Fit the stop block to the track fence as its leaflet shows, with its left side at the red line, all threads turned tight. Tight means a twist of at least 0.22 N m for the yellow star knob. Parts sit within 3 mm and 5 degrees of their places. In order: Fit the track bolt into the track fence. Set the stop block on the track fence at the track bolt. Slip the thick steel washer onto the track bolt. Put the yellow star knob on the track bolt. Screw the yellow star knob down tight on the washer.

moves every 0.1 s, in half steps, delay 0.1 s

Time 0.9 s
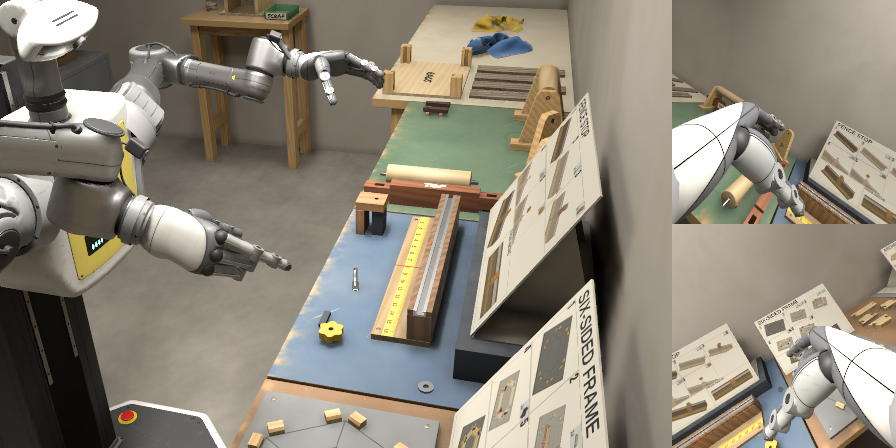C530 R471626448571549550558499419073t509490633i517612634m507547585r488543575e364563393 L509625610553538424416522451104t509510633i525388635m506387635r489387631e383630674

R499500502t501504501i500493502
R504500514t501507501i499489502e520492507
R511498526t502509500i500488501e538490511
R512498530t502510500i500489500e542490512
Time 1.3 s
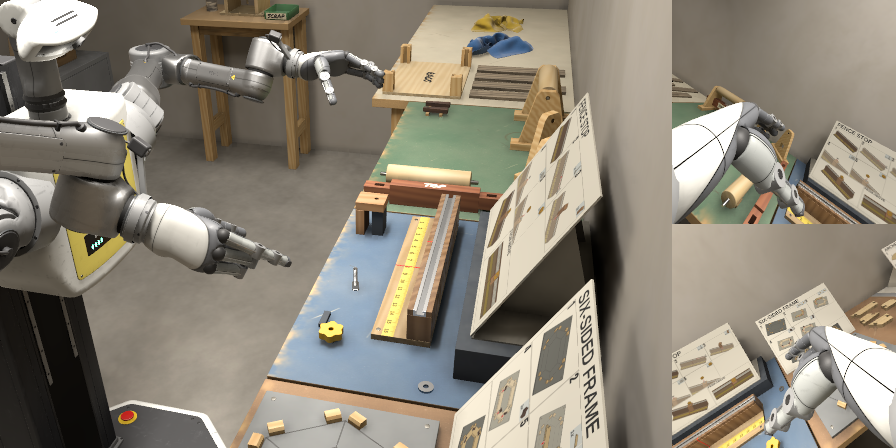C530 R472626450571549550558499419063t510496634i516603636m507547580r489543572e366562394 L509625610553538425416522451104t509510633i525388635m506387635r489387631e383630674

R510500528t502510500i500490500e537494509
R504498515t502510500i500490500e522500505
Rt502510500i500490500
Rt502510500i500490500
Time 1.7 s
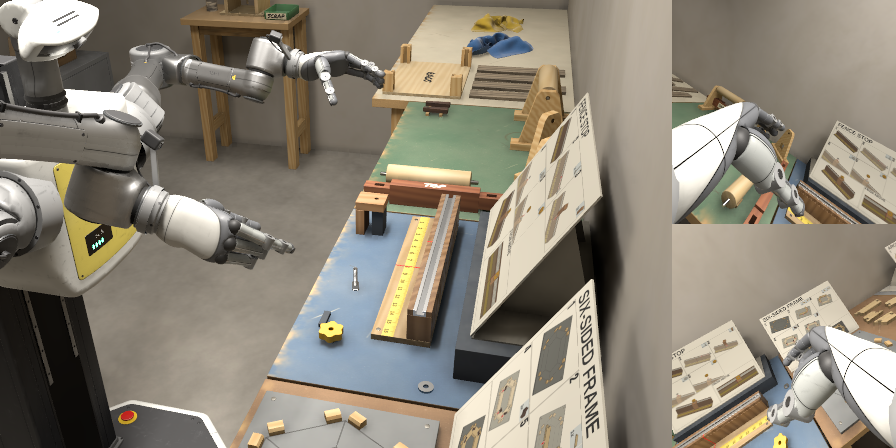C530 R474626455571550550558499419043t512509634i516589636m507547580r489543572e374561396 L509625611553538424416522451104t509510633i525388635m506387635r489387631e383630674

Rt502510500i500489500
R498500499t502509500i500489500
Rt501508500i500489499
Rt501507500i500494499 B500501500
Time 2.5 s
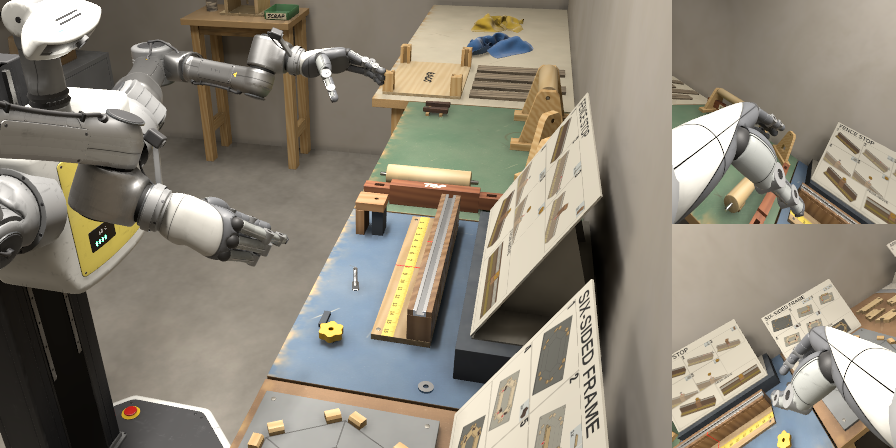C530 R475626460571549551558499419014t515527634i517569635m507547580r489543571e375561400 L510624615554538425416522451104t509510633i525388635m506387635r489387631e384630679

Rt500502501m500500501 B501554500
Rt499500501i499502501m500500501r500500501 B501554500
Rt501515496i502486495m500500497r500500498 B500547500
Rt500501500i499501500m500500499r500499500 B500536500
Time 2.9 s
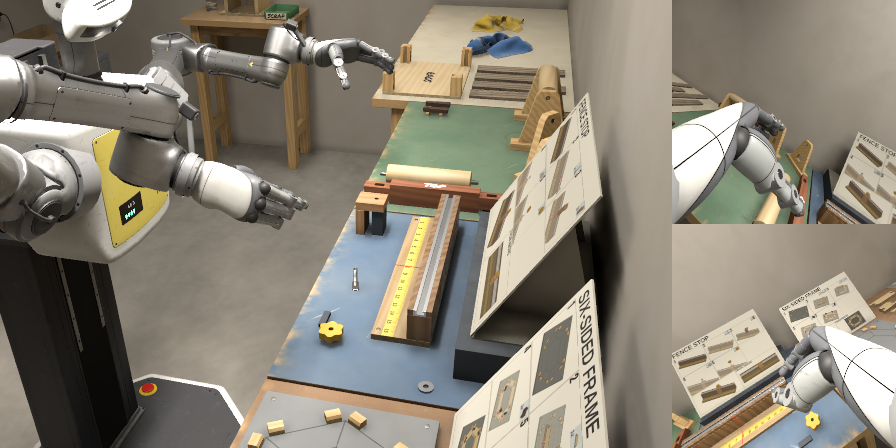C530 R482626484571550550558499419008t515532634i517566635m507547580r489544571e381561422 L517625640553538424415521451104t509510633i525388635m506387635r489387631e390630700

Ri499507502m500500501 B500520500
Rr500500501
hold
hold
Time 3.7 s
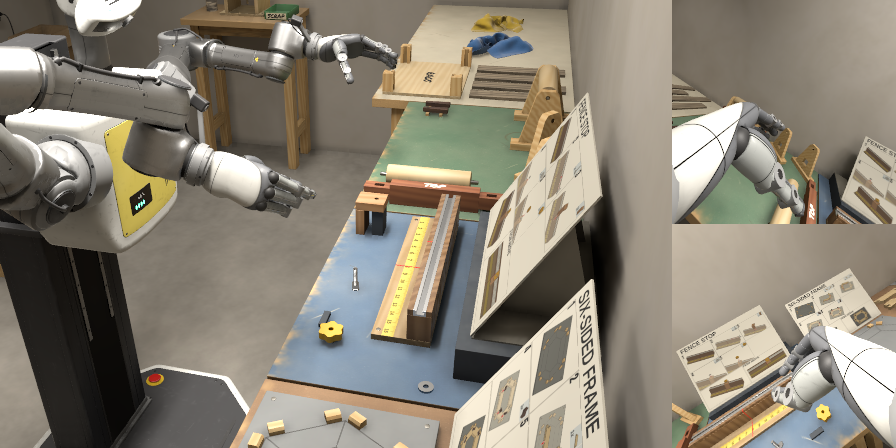C530 R484626491571549550558499419010t515532634i517569636m507547580r489543571e384561431 L519625646553538424416522451104t509510633i525388635m506387635r489387631e393630710

hold
hold
hold
hold
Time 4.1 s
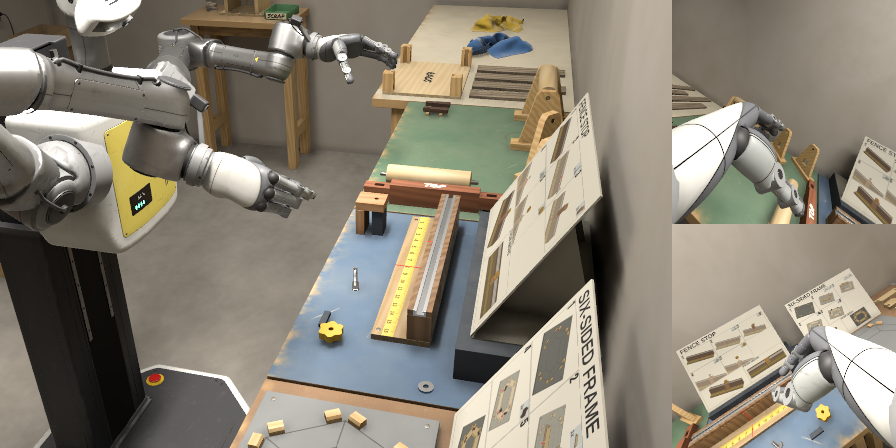C530 R484626490571549550558499419010t515532634i517569636m507547580r489543571e384561431 L519625646553538424416522451104t509510633i525388635m506387635r489387631e393630710

R495502497502500501500
R490506494503502505500
R484512494506502509500
R478516493512502513500e481506491
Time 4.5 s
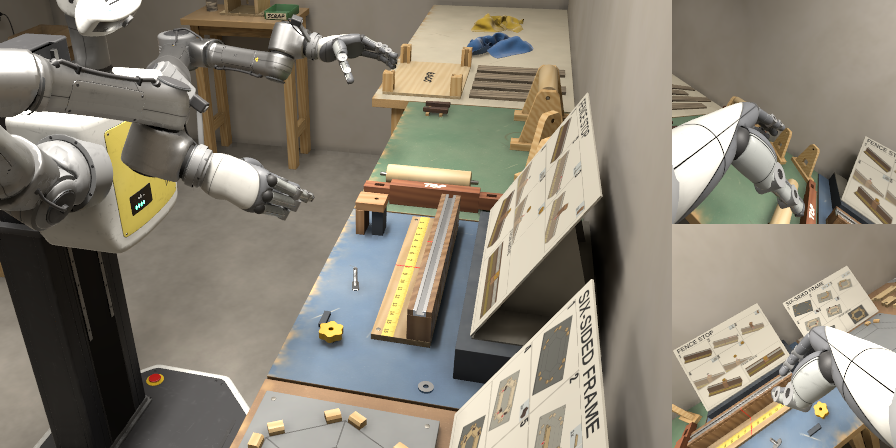C530 R483627490570550550558502418010t515532634i517569636m507547580r489544571e383561431 L519625646553538424416522451104t509510633i525388635m506387635r489387631e393630710

R472520495517502516500e474508488
R468520498522502519500e469514485
R464520503528502520500e466520482
R462514512534500520500e463524479
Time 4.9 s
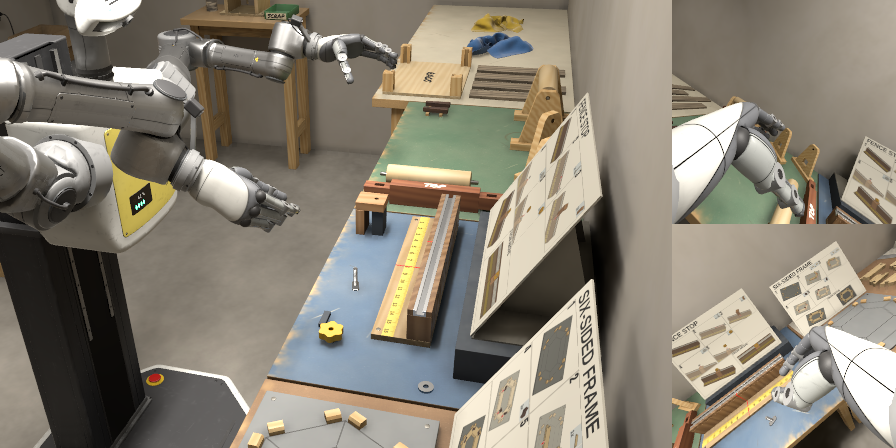C530 R477632490565551556555521419010t515532634i517569636m507547580r489544571e378564428 L519625646553538424415522451104t509510633i525388635m506387635r489387631e393630710

R460508521541498520500e460530475
R462496529547496521500e460536473
R466482536554496517500e461544471
R473462540563496512500e465550468
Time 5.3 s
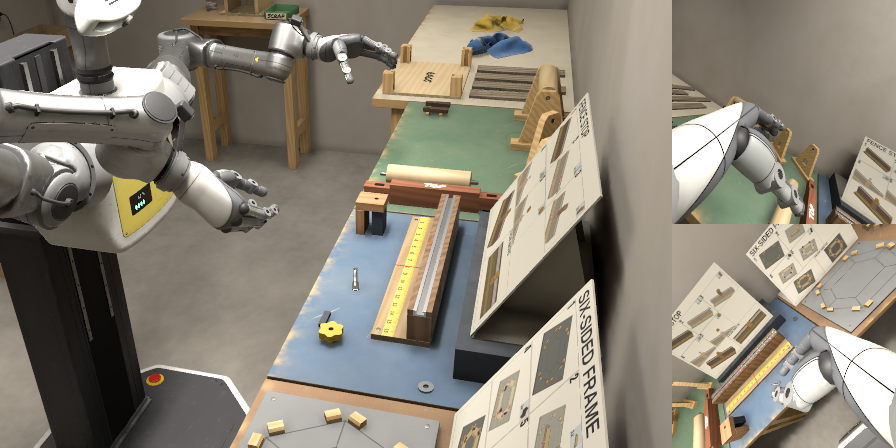C530 R468632496558539572550553431010t515532634i517569636m507547580r489544571e370570423 L519625646553538424415522451104t509510633i525388635m506387635r489387631e393630710

R482442540570496506500e466558466
R492422533575498503500e474566463
R503404518580500498500e478574462
R515390496585504494500e485580460
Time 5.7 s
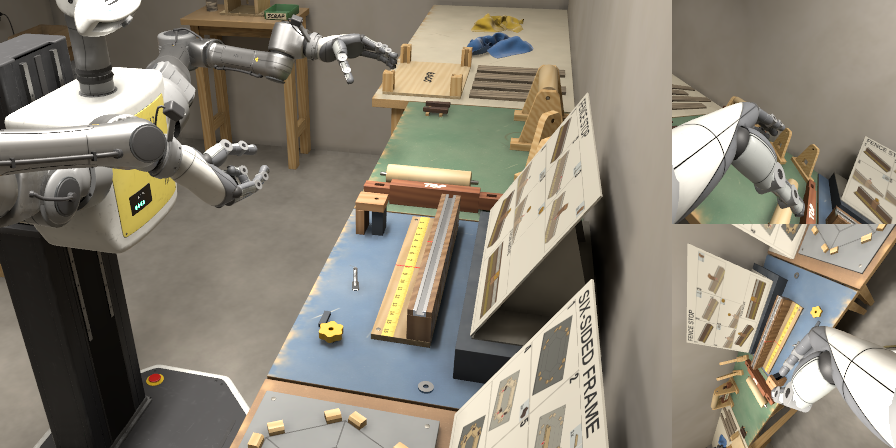C530 R466617504556500583547582468010t515532634i517569636m507547580r489544571e363581417 L519625646553538424415522451104t509510633i525388635m506387635r489387631e393630710

R527384468592512494500e496588460
R538386440598518501500
R548396417603520508500
R560420399605520516500
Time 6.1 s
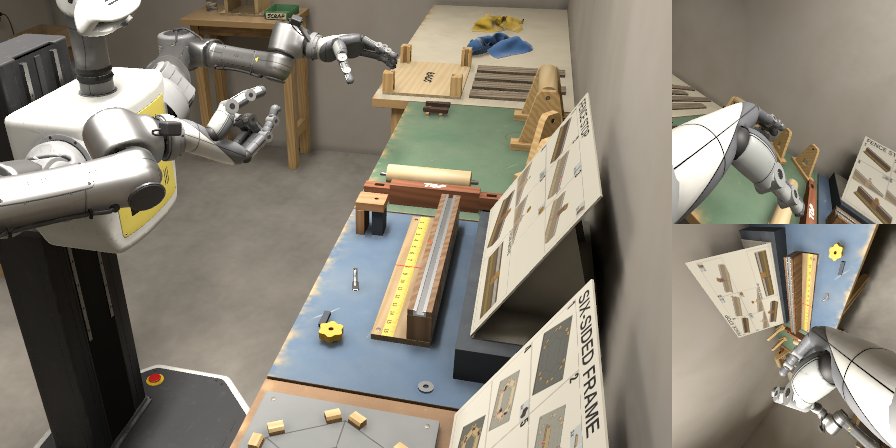C530 R473590495564450558547586523010t515532634i517569636m507547580r489544571e361597409 L519625646553538424415522451104t509510633i525388635m506387635r489387631e393630710

R570450390608520523500e546596471
R582486394603518531500e560590478
R590526410598516540500e575582484
R595556436591512548500e582570489
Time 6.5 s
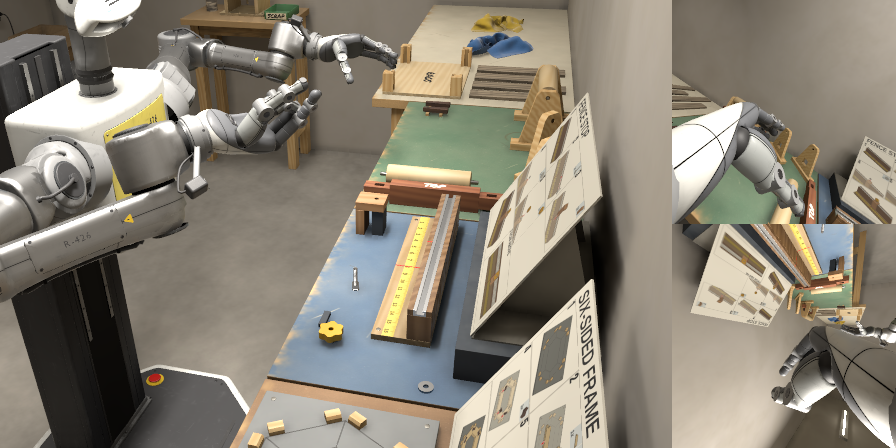C530 R491582470580441503539556574010t515532634i517569636m507547580r489544571e371616403 L519625646553538425416522451104t509510633i525388635m506387635r489387631e393630710

R595586467583506555500e590562495
R589606499574502561500e594552504
R579618533567498565500e600542511
R564624564557494568500e597528516
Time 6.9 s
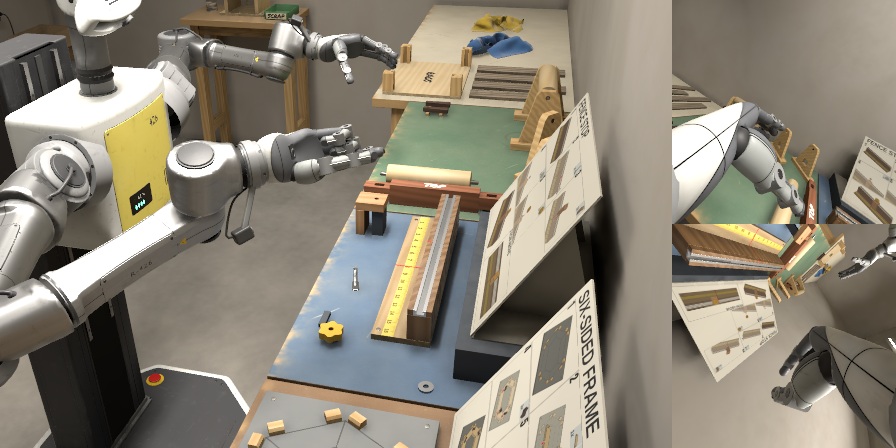C530 R512603464596486476526518595010t515532634i517569636m507547580r489544571e389630402 L519624646554538425416522451104t509510633i525388635m506387635r489387631e393630710

R547626585547490570500e599520522
R527616601537486569500e593510525
R506612610529484569500e588502527
R487598609521484565500
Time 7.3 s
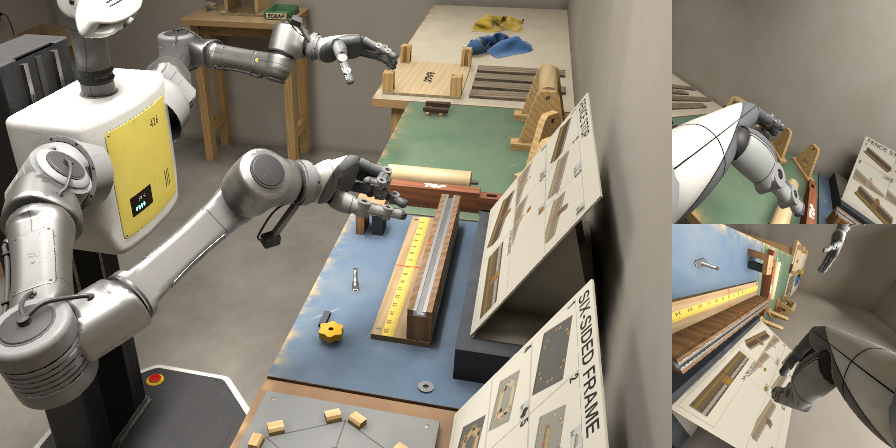C530 R521632484590541488515497599010t515532634i517569636m507547580r489544571e410636407 L519625646554538425416522451104t509510633i525388635m506387635r489387631e393631710

R474590604514484560500
R465576594508484554500
R459564581502484547500
R458552567501486541500
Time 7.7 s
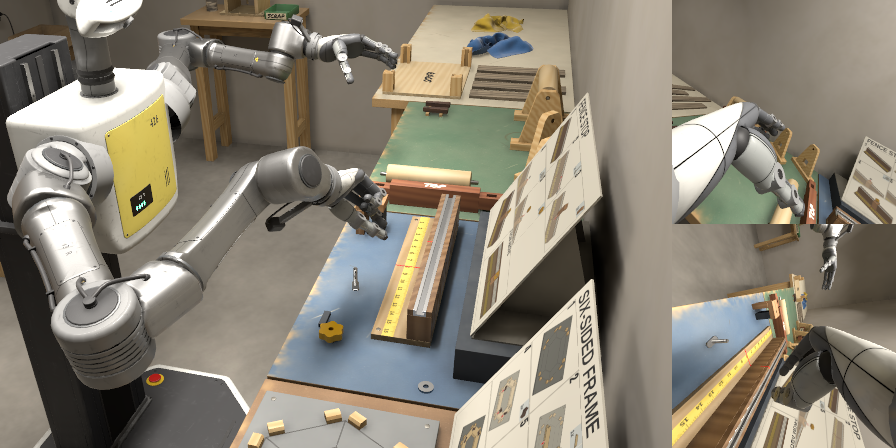C530 R514653506566575501506493600010t515532634i517569636m507547580r489544571e427635414 L519625646553538425416522451104t509510633i525388635m506387635r489387631e393630710

R460540554499488535500e542488524
R465530540499490527500e532486520
R472520528499494519500e523490515
R480512518499496513500e515492509
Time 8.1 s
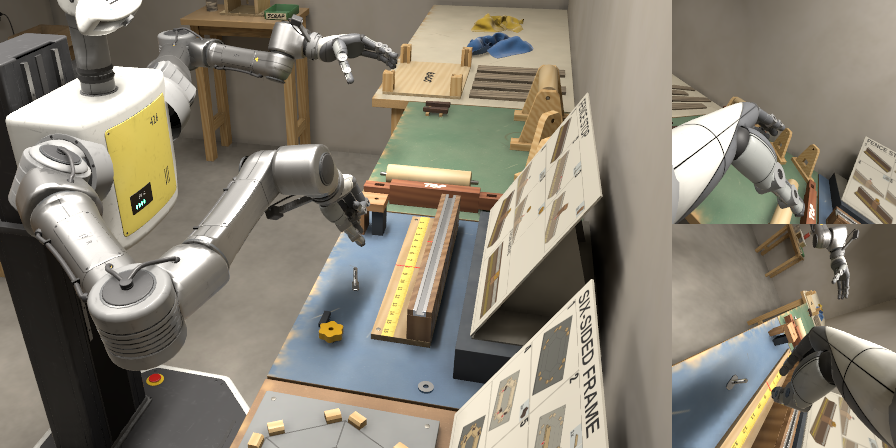C530 R506662517546589505500495600010t515532634i517569636m507547580r489544571e436633419 L519625646554538425416522451104t509510633i525388635m506387635r489387631e393630710

R489504507e507496504
hold
R498498499500500500500
hold
hold
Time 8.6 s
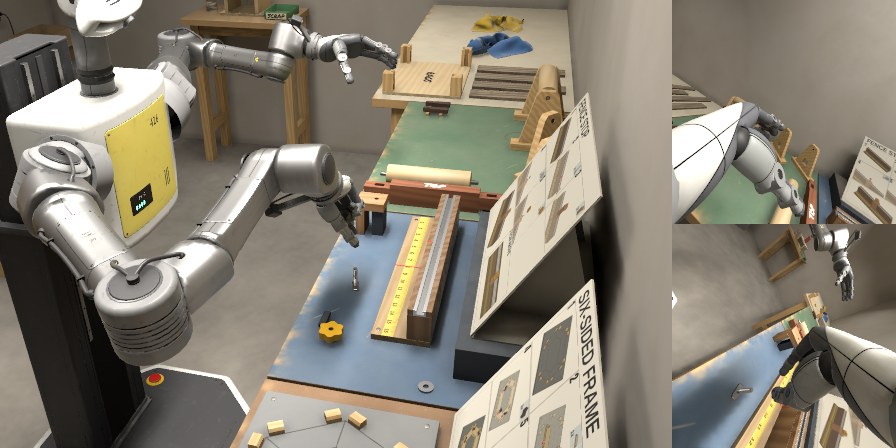C530 R504663519542591505499495600010t515532634i517569636m507547580r489544571e438632420 L519625646553538424416522451104t509510633i525388635m506387635r489387631e393630710

hold
hold
R497496497
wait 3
R498518494
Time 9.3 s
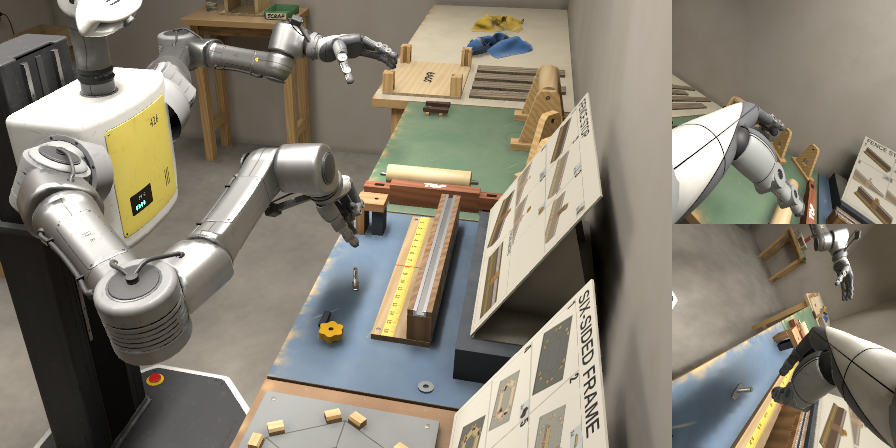C530 R504663519542591505499495600010t515532634i517569636m507547580r489544571e438631420 L519625646553538424416522451104t509510633i525388635m506387635r489387631e393630710

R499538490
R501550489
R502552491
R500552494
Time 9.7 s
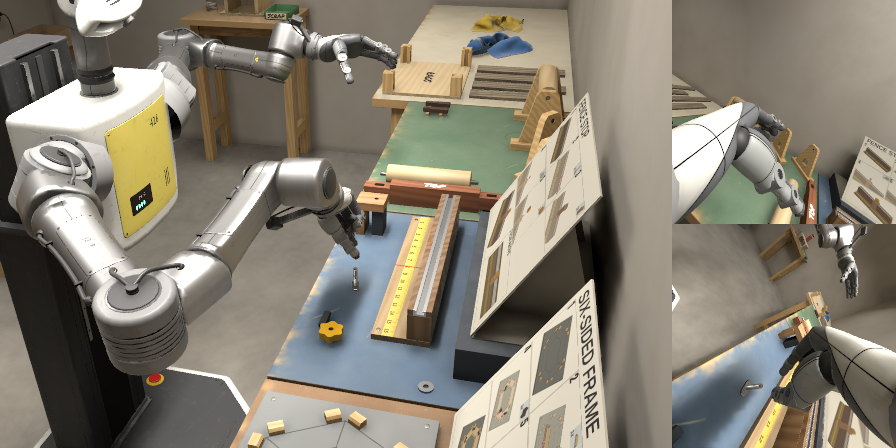C530 R504670518542591505499495600010t515532634i517569636m507547580r489544571e436636419 L519625646553538424416522451104t509510633i525388635m506387635r489387631e393630710

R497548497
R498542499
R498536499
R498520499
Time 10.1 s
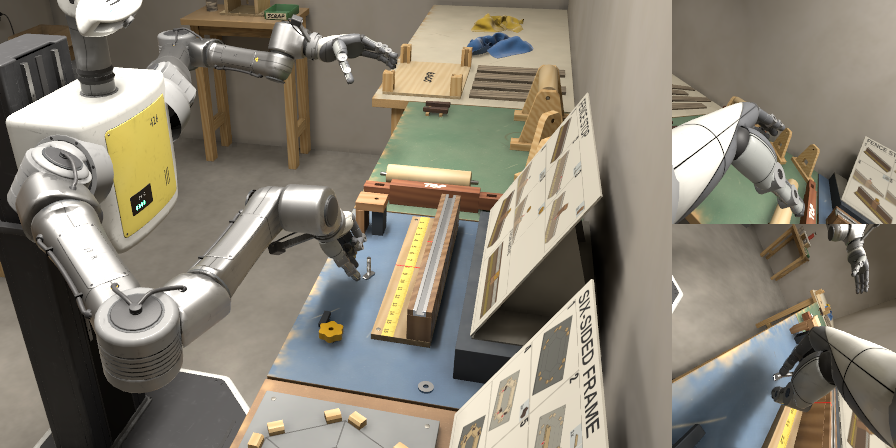C530 R505681517542591505499495600010t515532634i517569636m507547580r489544571e435643419 L519625646553538424416522451104t509510633i525388635m506387635r489387631e393630710

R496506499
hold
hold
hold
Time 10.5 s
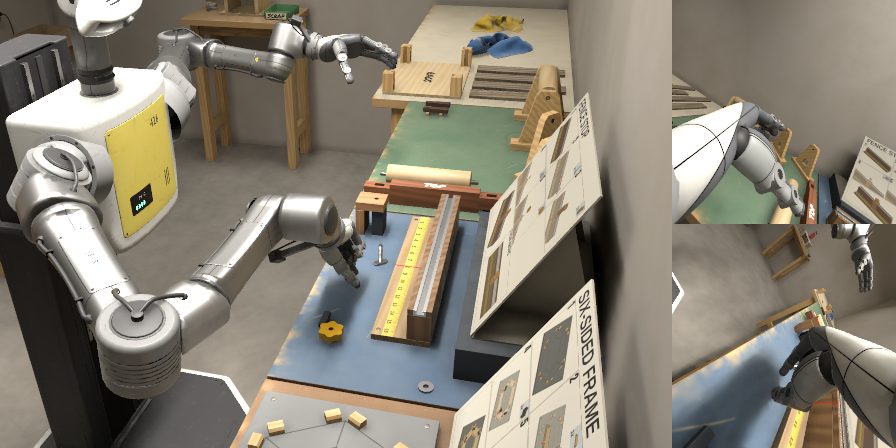C530 R505684517542591505499495600010t515532634i517569636m507547580r489544571e434645420 L519625646553538424416522451104t509510633i525388635m506387635r489387631e393630710

R498476499
R498452499
R498428501
R498416501500502500500
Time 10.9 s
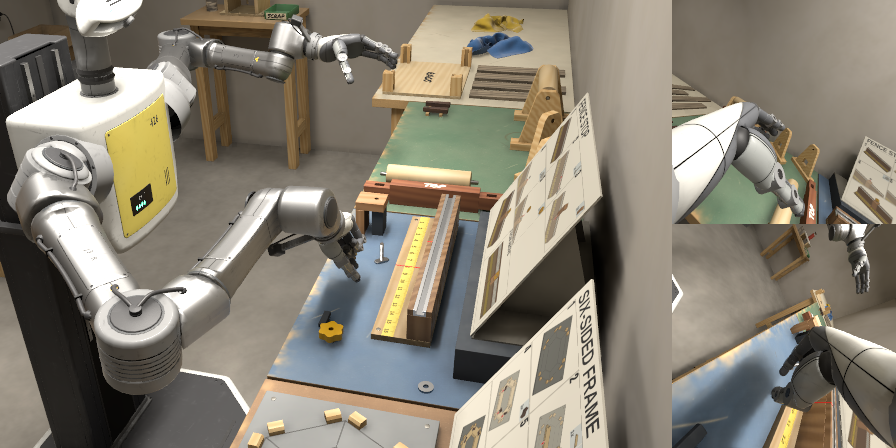C530 R505679517542590505499495600010t515532634i517569636m507547580r489544571e435642419 L519625646553538424416522451104t509510633i525388635m506387635r489387631e393630710

R502430508500512500500
R507454517500524500500
R511478524500532500500
R513492527500536500500
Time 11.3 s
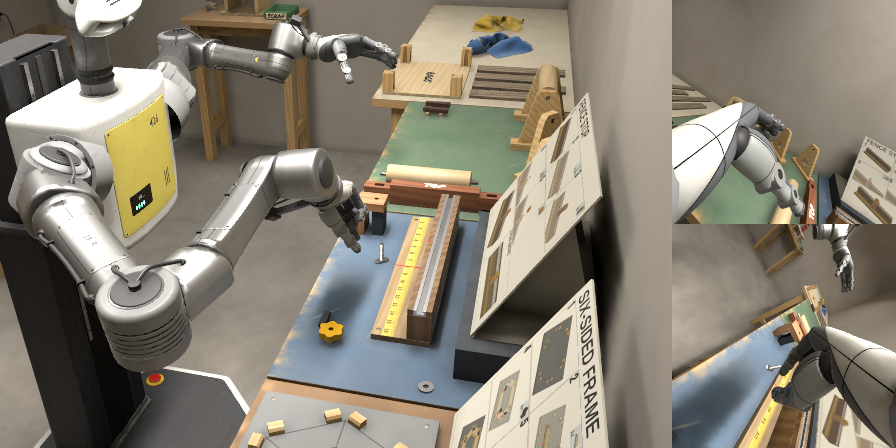C530 R506665519542591501508496600010t515532634i517569636m507547580r489544571e438634421 L519625646553538424416522451104t509510633i525388635m506387635r489387631e393630710

R513498527500538500500
R512498528499536498500
R511500526499536498500
R511498526501536498500
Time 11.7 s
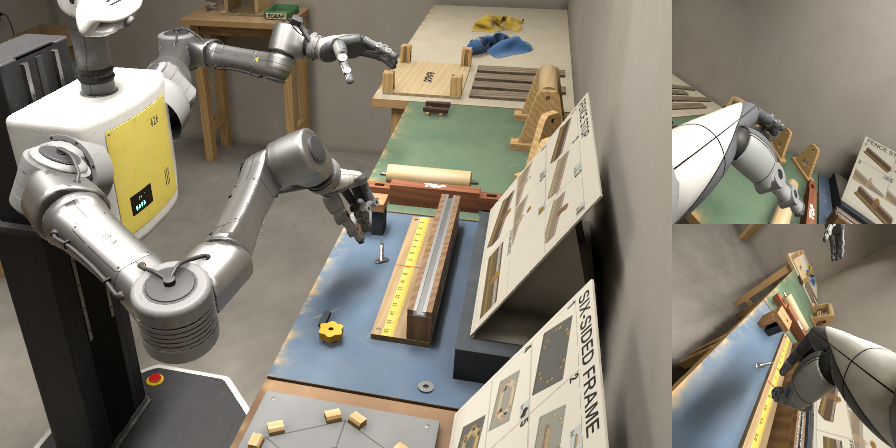C530 R509664524541591489534496594010t515532634i517569636m507547580r489544571e446637428 L519625646553538424416522451104t509510633i525388635m506387635r489387631e393630710

R512498528501536498500
R513498527499536498500
R513498527499538498500
R513498526499538498500
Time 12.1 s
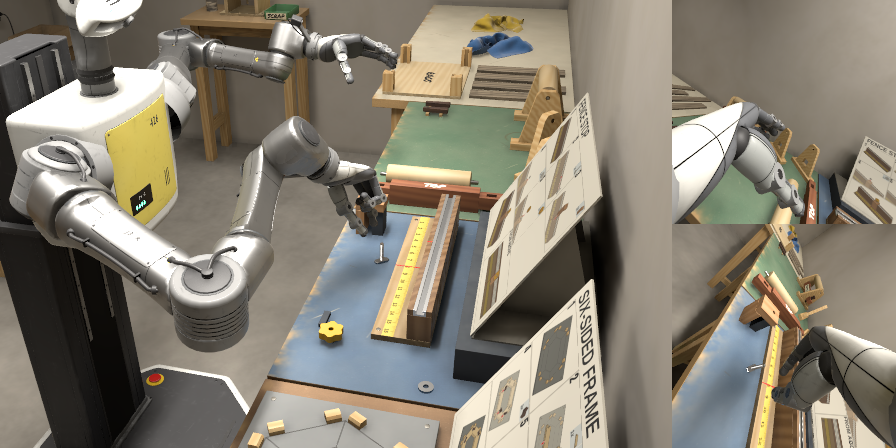C530 R512664530537591479559495581010t515532634i517569636m507547580r489544571e456641438 L519625646553538425416522451104t509510633i525388635m506387635r489387631e393630710

R513498526499536498500
R513500526498534501500
R511498526498534501500
R510498522499532498500
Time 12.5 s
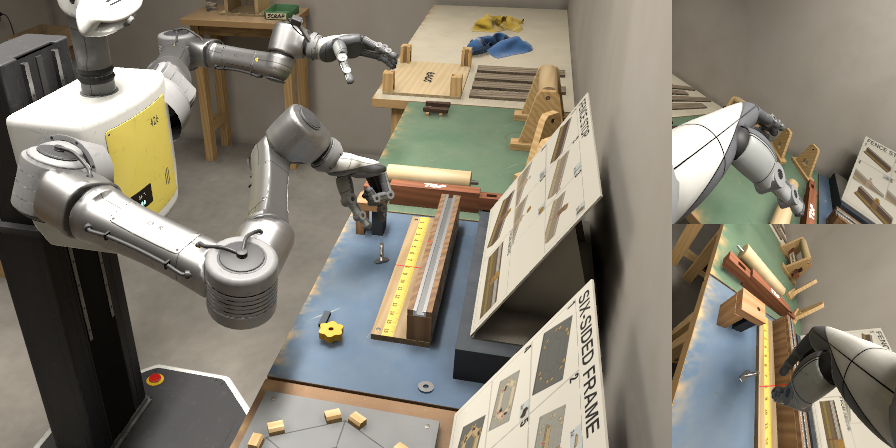C530 R515664535530590469579496562010t515532634i517569636m507547580r489544571e464641451 L519625646553538425416522451104t509510633i525388635m506387635r489387631e393630710

R508498516499524498500
R505498511500516500500
hold
R498498501499502498500
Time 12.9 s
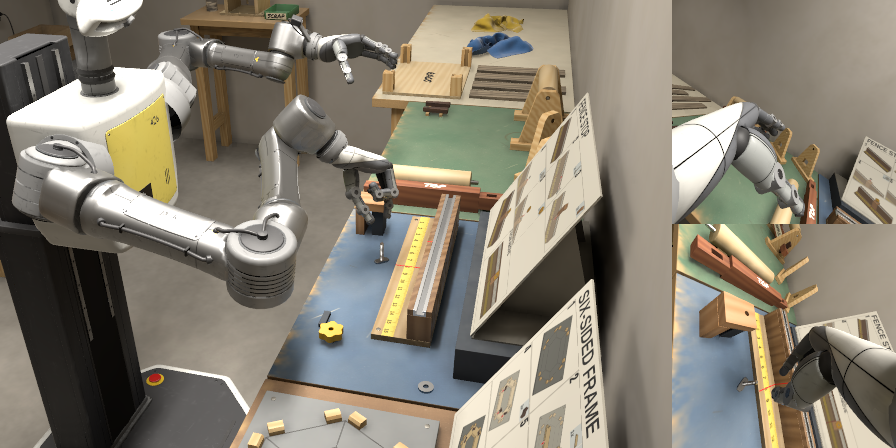C530 R517664539523590464589496546010t515532634i517569636m507547580r489544571e469641461 L519625646553538424416522451104t509510633i525388635m506387635r489387631e393630710

hold
hold
hold
R503516497500502500500e498506501
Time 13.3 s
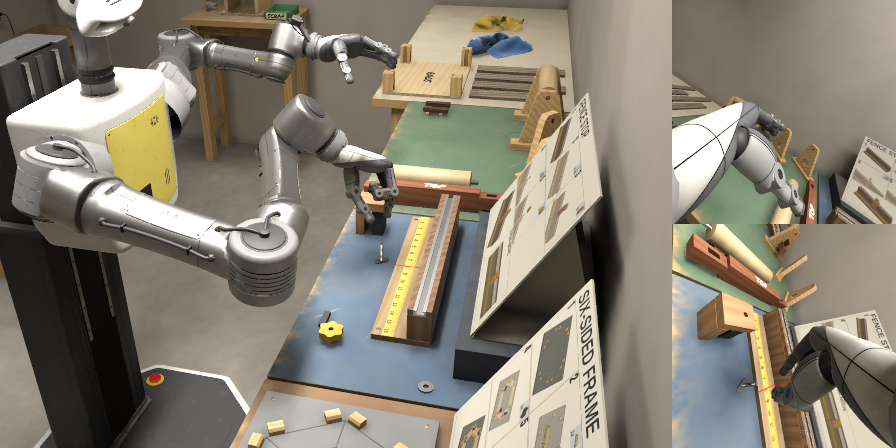C530 R517664539523590463589495545010t515532634i517569636m507547580r489544571e470641461 L519625646553538424416522451104t509510633i525388635m506387635r489387631e393630710

R507536496500504500500e498512501
R507548496500504500500e496522501
R505550497500504500500e494532502
R501548498
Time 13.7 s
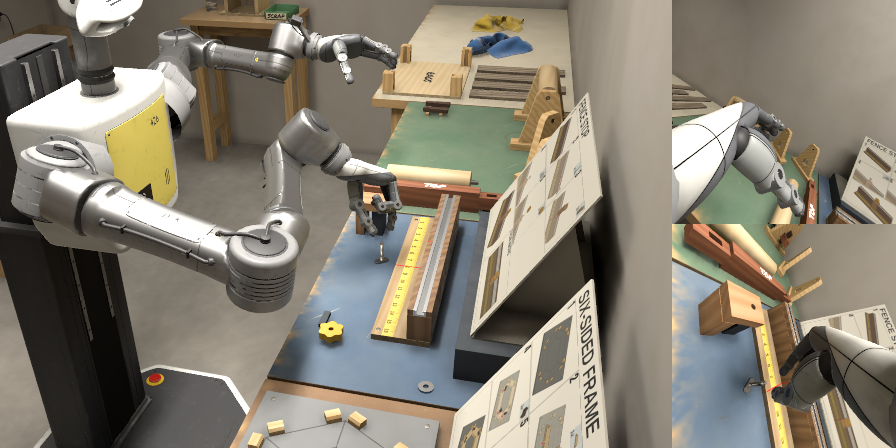C530 R519672539522590462590495542010t515532634i517569636m507547580r489544571e469643461 L519625646553538424416522451104t509510633i525388635m506387635r489387631e393630710

R498548499
R498542499
R498534499
R498520499
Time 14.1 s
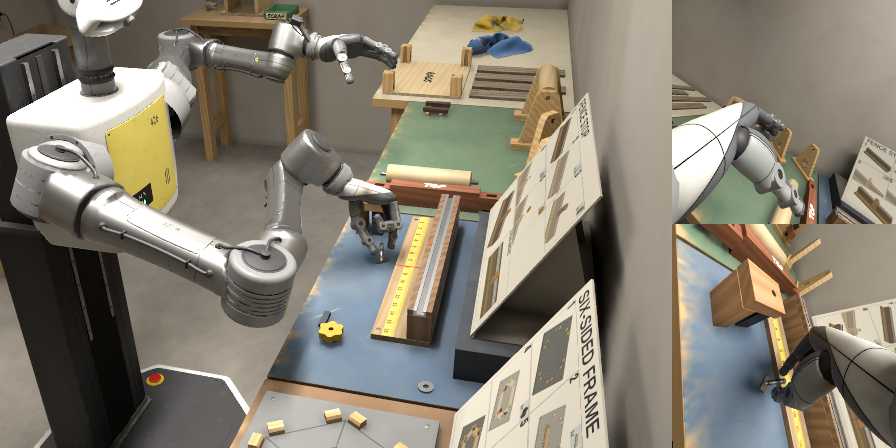C530 R519682539522590462591495542010t515532634i517569636m507547580r489544571e467650461 L519625646553538424416522451104t509510633i525388635m506387635r489387631e393630710

hold
hold
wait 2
R498498499500498500500t501504500i500496500
R496498499t501505500i500495500
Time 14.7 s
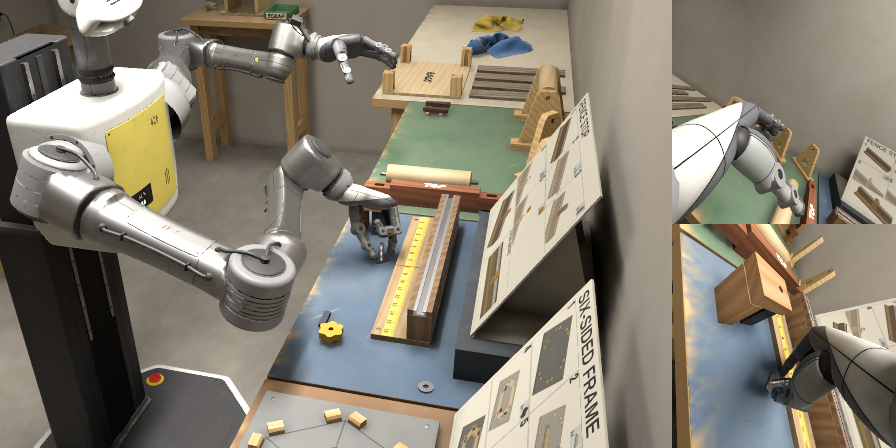C530 R519684539522590462591495542010t515532634i517569636m507547580r489544571e467652461 L519625646553538424416522451104t509510633i525388635m506387635r489387631e393630710

Rt501505500i501494500
Rt501504500i501494500
Rt501504500i501495500
Ri500494500
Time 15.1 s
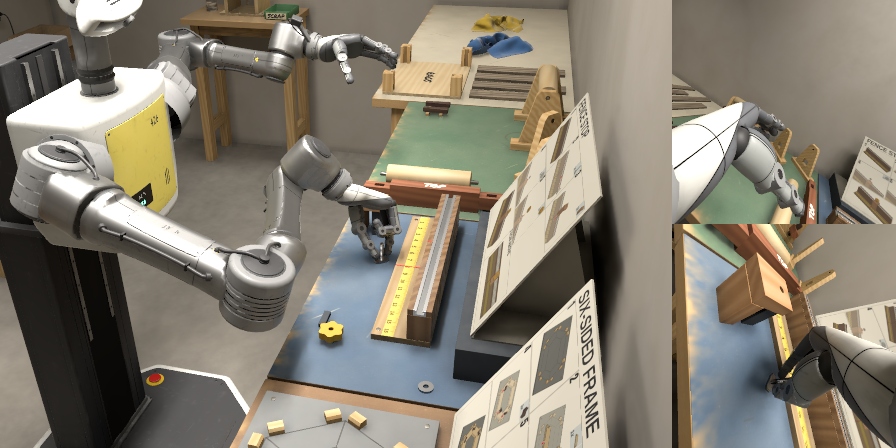C530 R519684539522590462590496543001t516537634i517563636m507547580r489544571e467652461 L519625646553538424416522451104t509510633i525388635m506387635r489387631e393630710

Rt500504500
Rt500503499i500495498m500500499
Rt501507497i502492496m500500497r500500497
Rt501510496i502489495m500500496
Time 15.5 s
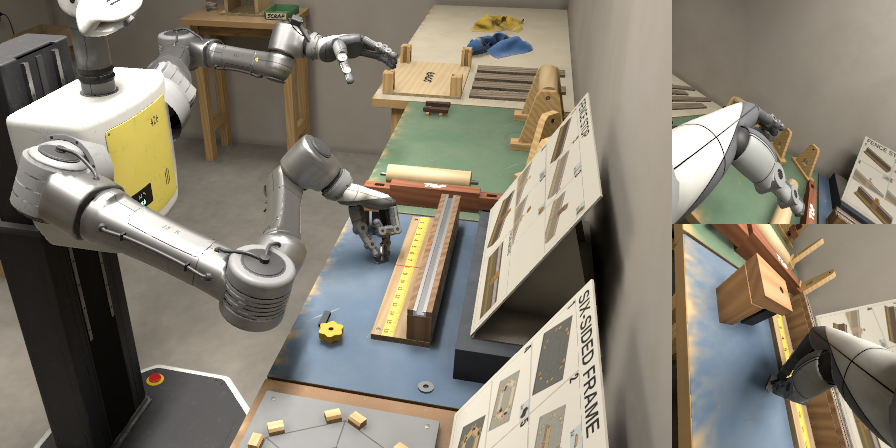C530 R519684539522590462590496543000t517539635i517559636m507547580r489544571e467652461 L519625646553538424416522451104t509510633i525388635m506387635r489387631e393630710

Rt501510496i502491496r500500497
Rt501510497m500500497r500500497
Rt500510497i501491497m500500497r500500497
Rt501510497m500500497r500500497
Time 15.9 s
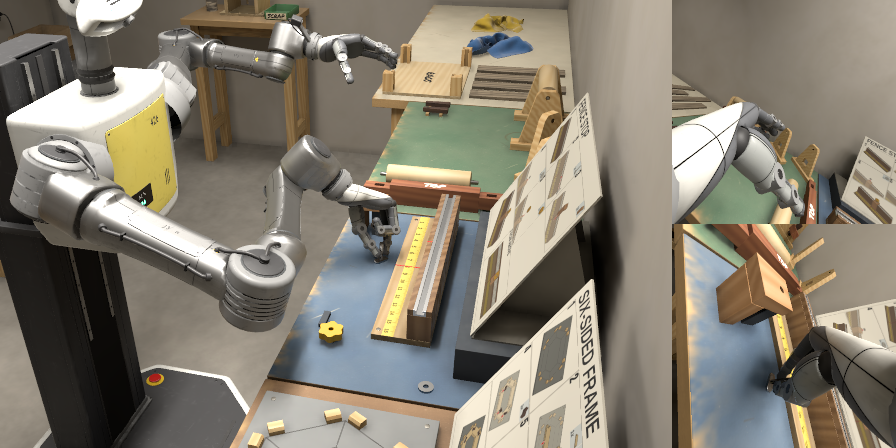C530 R519684539522590462590496543000t517540634i518559635m507547576r489544567e467652461 L519625646553538424416522451104t509510633i525388635m506387635r489387631e393630710

Rt500510497i501490497m500500497r500501497
Rt501510497m500500497r500501497
Rt501510497m500500497r500501497
R498496501t501510497m500500497
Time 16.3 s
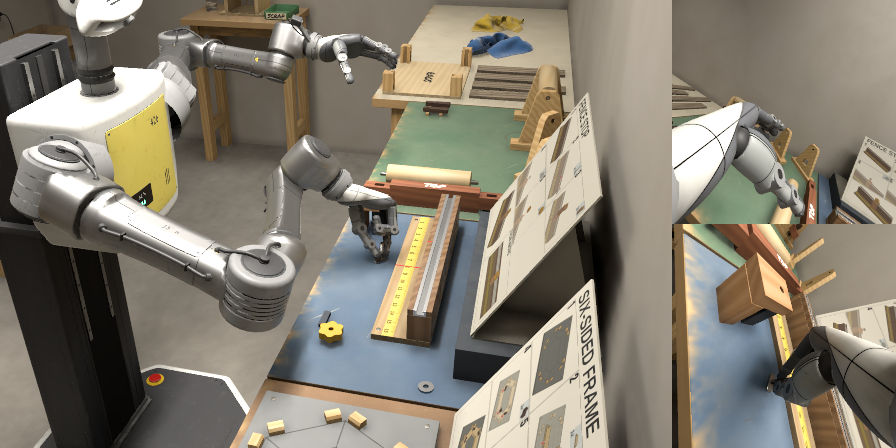C530 R519684539522590462590496543000t517540634i518559635m507547572r489544563e467652461 L519625646553538424416522451104t509510633i525388635m506387635r489387631e393630710

R498482499t501510497m500501497r500501498
R497468497t501510497
R497456490500496500500t501510497r500502499
R498452484500492500500t501510497
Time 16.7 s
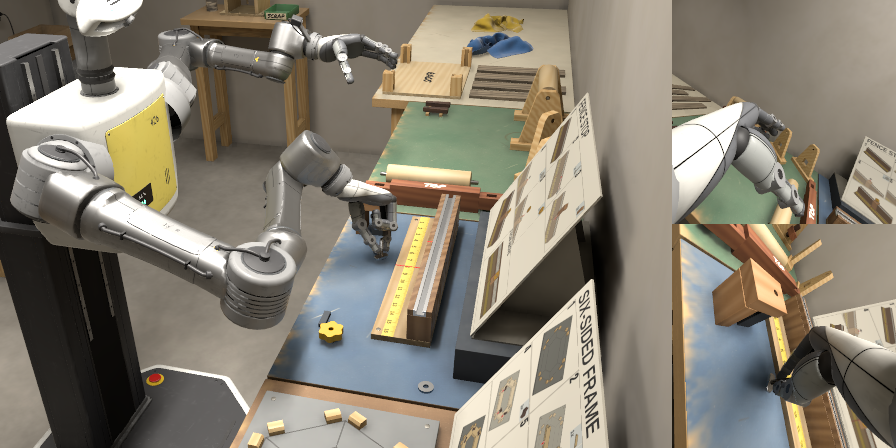C530 R519681539522590463590495543000t517539634i518558635m507548568r489546561e467650461 L519625646553538424416522451104t509510633i525388635m506387635r489387631e393630710

R497458480500492500500t501510497e496472476
R497470482500492500500t501510497e494478477
R497484490t501510497e496488486
R497494497t501510497e499498496
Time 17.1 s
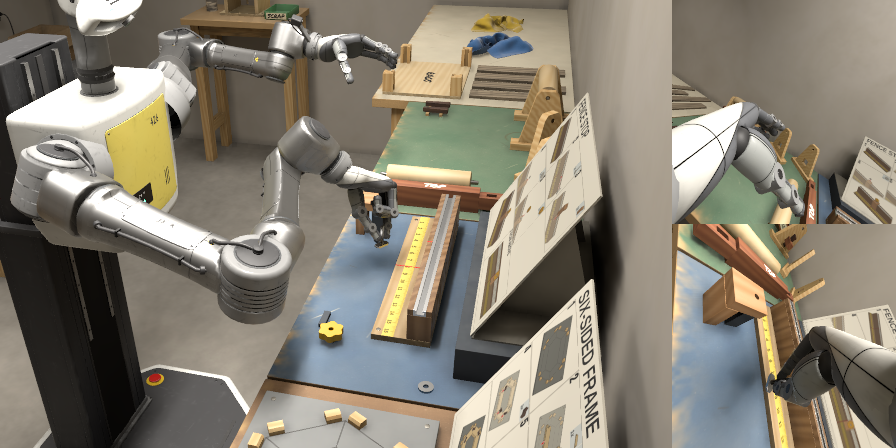C530 R519672535524590464588496548000t517539634i518558635m507549568r489547560e466645456 L519625646553538424416522451104t509510633i525388635m506387635r489387631e393630710

Rt501510497
Rt501510497
R498494499t501510497
R497476497t501510497
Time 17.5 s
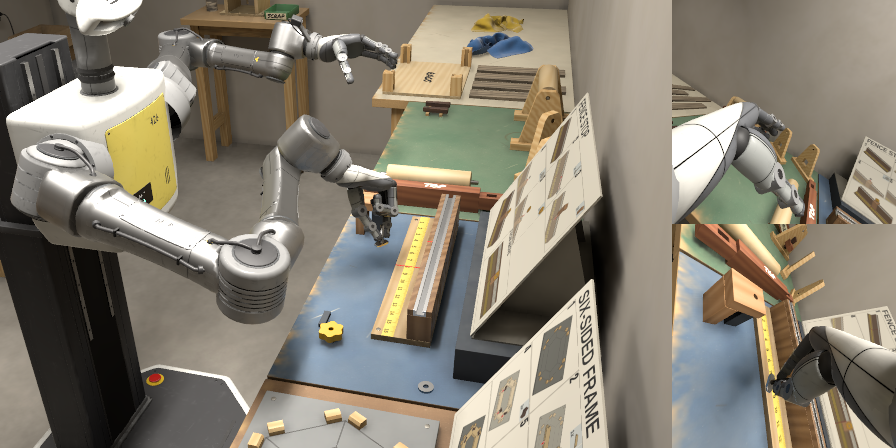C530 R519672535524590464587496549000t517539634i518558635m507549568r489547560e466644456 L519625646553538424416522451104t509510633i525388635m506387635r489387631e393630710

R497458490501498498500t500510497
R495458456501488498500t500510497
R493468419500478500500t500510497
R493484394500472500500t500510497
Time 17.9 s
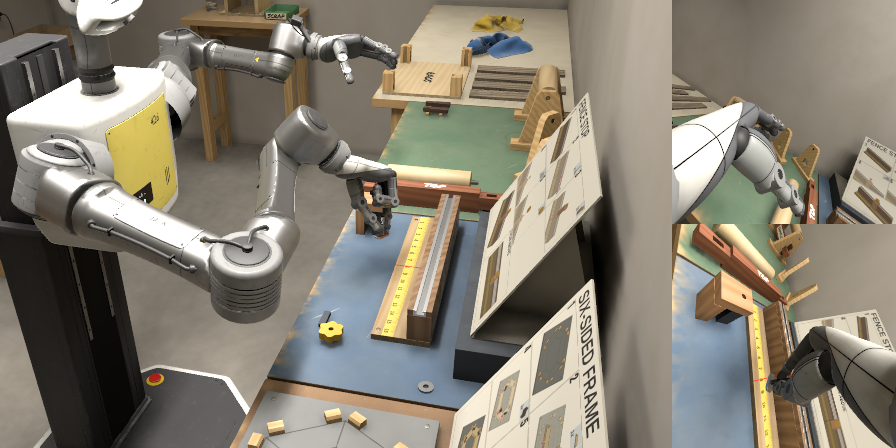C530 R519665529527590466584495554000t517539634i518558635m507549568r489547560e465641451 L519625646553538424415522451104t509510633i525388635m506387635r489387631e393630710

R493494388502470499500t500510497e407492384
R491500389502468499500t500510497e396486389
R491498389502468499500t500510497
R493498388502470499500t500510497
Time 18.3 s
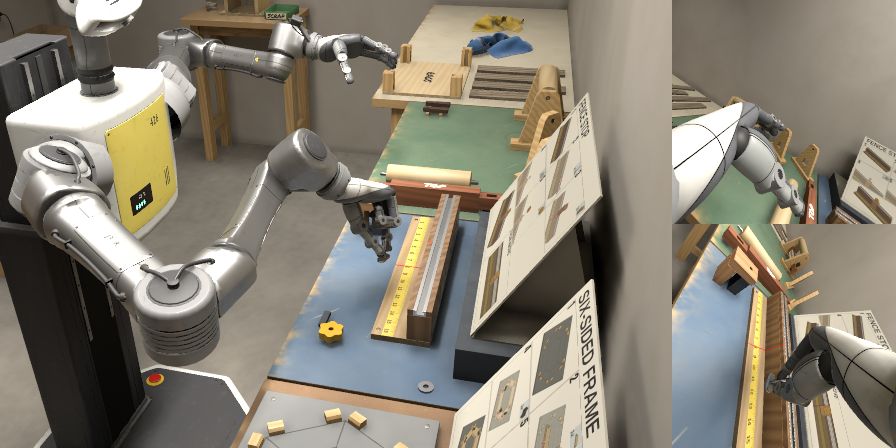C530 R518664506535590474569494572000t517539634i518558635m507549568r489547560e446638427 L519625646553538424415522451104t509510633i525388635m506387635r489387631e393630710

R495500386502470499500t500510497
R493500386500468500500t500510497
R494500390500470500500t500510497
R502502404502472499500t500510497
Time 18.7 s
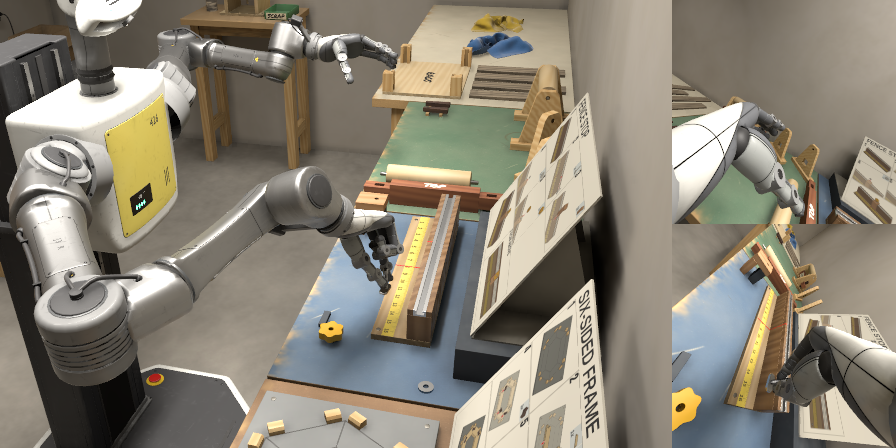C530 R517664482540590483551493586000t517539634i518558635m507549568r489547560e423631411 L519625646553538424416522451104t509510633i525388635m506387635r489387631e393630710

R513504422502476499500t500510497
R528510449500482500500t500511497
R539514475500486500500t500511497
R541516491500488500500t500510497
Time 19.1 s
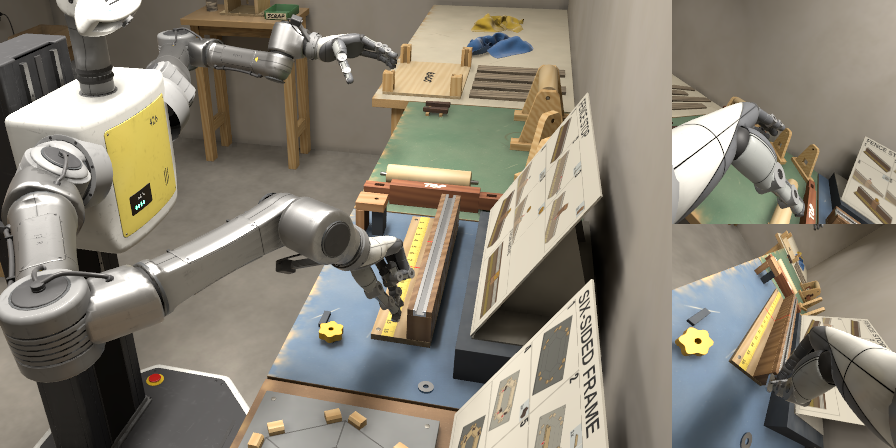C530 R521665468543590491536492593000t517540634i518558635m507549568r489547560e415626408 L519625646554538425416522451104t509510633i525388635m506387635r489387631e393630710

R534514495498492501500t500510496
R518506499498496501500t500510496
R504500501t500510497
Rt500510497
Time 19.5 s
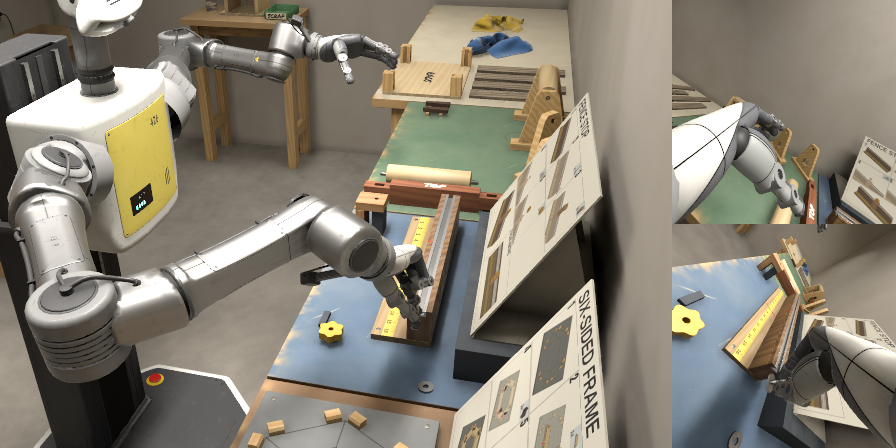C530 R528668467543590493531492595000t517540634i518558635m507549568r489547560e421629410 L519625646553538424415522451104t509510633i525388635m506387635r489387631e393630710

R498498499t500510497
Rt500510497
Rt500510497
Rt500510497
Rt500510497
Rt500510497
Rt500510497
Rt500510497
R499498502501506502500t500510497
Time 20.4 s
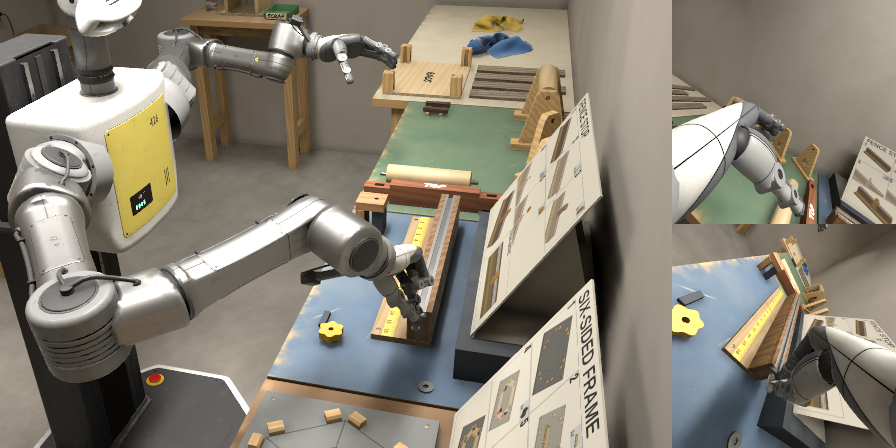C530 R528668467543590493531492595000t517539634i518558635m507549568r489547560e421629411 L519625646553538424416522451104t509510633i525388635m506387635r489387631e393630710

R502496506502512501500t500510497
R502496508502514501500t500510497
R502498508502514501500t500510497
R502498508t500510497
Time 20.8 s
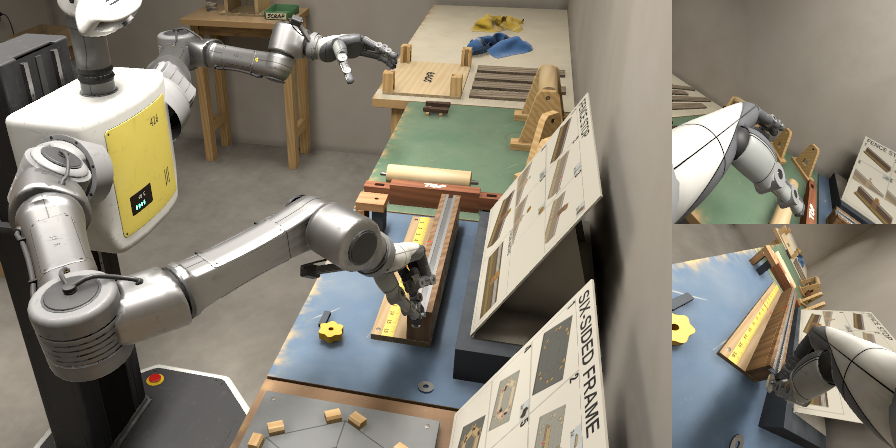C530 R528668468541591491539492592000t517539634i518558635m507549568r489547560e422629411 L519625646553538424416522451104t509510633i525388635m506387635r489387631e393630710

R502498506t500510497
R500498506t500510497
R500498508502502499500t500510497
Rt500510497
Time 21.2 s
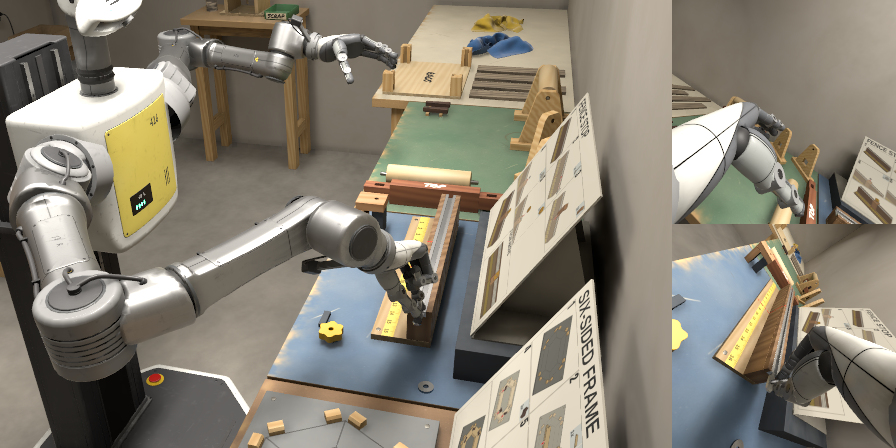C530 R529668470541591490542491590000t517539634i518558635m507549568r489547560e423630411 L519625646553538424416522451104t509510633i525388635m506387635r489387631e393630710

R499498502500500500500t500511497
Rt500511497
Rt500511497
Rt500510496
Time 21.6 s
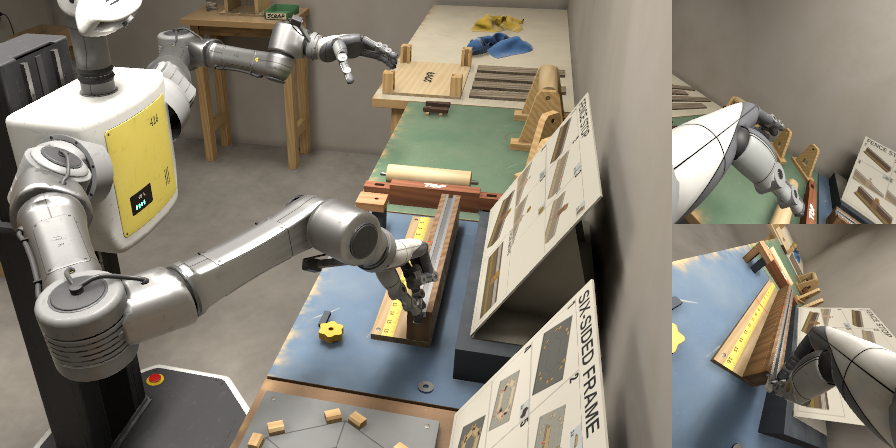C530 R529668471540591490542491590000t517540634i518558635m507549568r489547560e423630411 L519625646553538424416522451104t509510633i525388635m506387635r489387631e393630710

Rt500510496
Rt500510496
Rt500510497
Rt500510497
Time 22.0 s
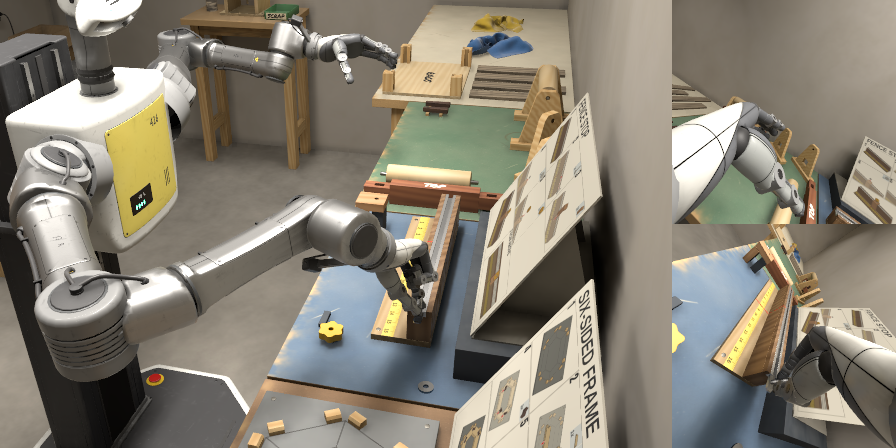C530 R529668471540591490542491590000t517539634i518558635m507549568r489547560e423630411 L519625646553538424416522451104t509510633i525388635m506387635r489387631e393630710

R498498501t500510497
R499498502t500511497
R500498506501498498500t500511497
R500498508504498499500t500511497
